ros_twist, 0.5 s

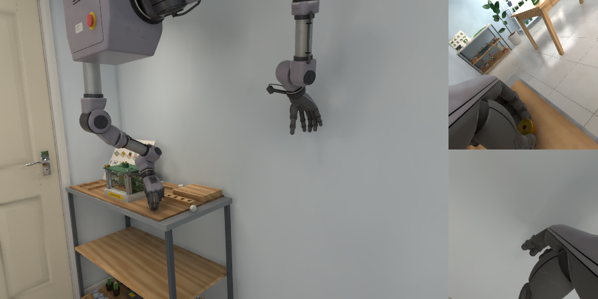R 487 -387 366, 0 0 -100, 100 0 0, 96, tips 15 -12 123, 26 105 124, 5 106 125, -16 106 122, -40 102 103. L 227 207 26, 0 0 -100, 25 97 0, 19, tips 15 -29 124, 22 -63 125, 5 -63 125, -11 -40 63, -27 -37 57. Base. Camera -472 -865 453, 74 66 -14, 66 -75 -4

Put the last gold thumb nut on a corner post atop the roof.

right_twist: {linear: {x: 0.000, y: 0.000, z: 0.000}, angular: {x: 0.00, y: 0.00, z: 0.00}}
right_gripper: {position: 0.096}
right_thumb: {thumb_x: 0.000, thumb_y: 0.000, thumb_z: 0.000}
right_index: {index_x: 0.000, index_y: 0.000, index_z: 0.000}
right_middle: {middle_x: 0.000, middle_y: 0.000, middle_z: 0.000}
right_ring: {ring_x: 0.000, ring_y: 0.000, ring_z: 0.000}
right_little: {little_x: 0.000, little_y: 0.000, little_z: 0.000}
left_twist: {linear: {x: -0.001, y: -0.001, z: 0.075}, angular: {x: 0.00, y: 0.00, z: 0.00}}
left_gripper: {position: 0.004}
left_thumb: {thumb_x: 0.000, thumb_y: -0.003, thumb_z: 0.001}
left_index: {index_x: 0.000, index_y: 0.004, index_z: -0.001}
left_middle: {middle_x: 0.000, middle_y: 0.003, middle_z: -0.002}
left_ring: {ring_x: 0.000, ring_y: -0.002, ring_z: -0.010}
left_little: {little_x: 0.000, little_y: 0.000, little_z: -0.006}
cmd_vel: {linear: {x: 0.000, y: 0.000}, angular: {z: 0.000}}
